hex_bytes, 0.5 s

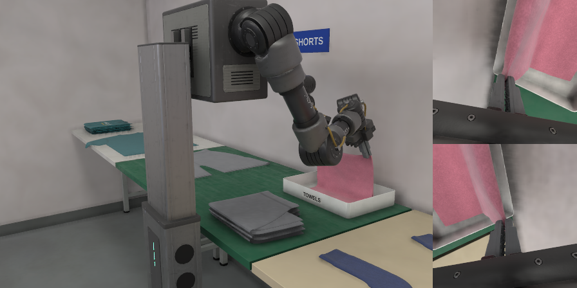R 538 363 1427, 41 88 24, 76 -48 45, 4. L 420 377 1631, 42 88 25, -76 48 -44, 4. Base. Camera 566, -1 21 98, 100 3 0

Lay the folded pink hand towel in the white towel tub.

7FF85D9518737FC7FBFFF8027A195677E7FD801FFF800800800
